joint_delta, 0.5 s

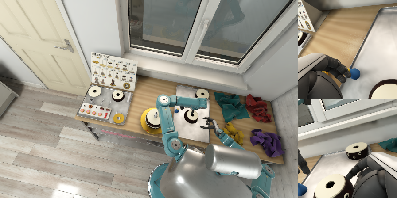R joints 69 22 -86 104 22 -33 113, 474 127 99, -14 83 -54, 99 17 -1, 43, tips 15 7 124, 15 87 126, 6 44 74. L joints 96 50 -90 108 75 -107 147, 481 283 117, 0 -25 -97, 1 -97 25, 65, tips 15 -7 124, 24 -87 125, 6 -87 125. Torso joints 259. Base. Camera -197 300 1263, 44 23 -87, 57 -82 7

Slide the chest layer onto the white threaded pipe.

R500499500500500499500501t500500500i500500500m500500501 L500500500499500500499500t500500500i500500500m500500500 B557382659
